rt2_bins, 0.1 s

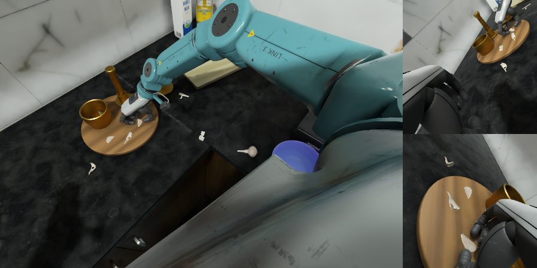R 570 -114 10, 0 -1 -100, 41 91 0, 16, tips 17 25 106, 17 68 108, 6 44 74. L 395 257 121, 16 -7 -98, -88 43 -18, 18, tips 17 -24 106, 17 -70 108, 6 -44 74. Base. Head -37 57. Camera 106 -42 583, 43 -32 -84, -60 -80 0

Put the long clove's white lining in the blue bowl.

0 128 128 128 128 128 128 229 129 129 128 129 127 128 128 128 128 128 128 128 128 128 128 208 128 128 128 128 128 128 128 128 128 128 128 128 128 128
